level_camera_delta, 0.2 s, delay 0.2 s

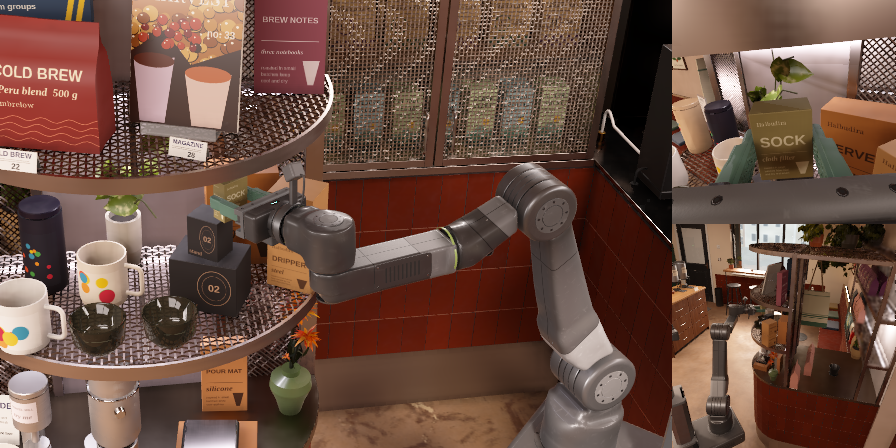R -135 804 1477, -71 9 70, 70 0 71, 49. Camera 2292, 2 50 87, 100 -4 0

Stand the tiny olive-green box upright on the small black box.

R465511535500500500497
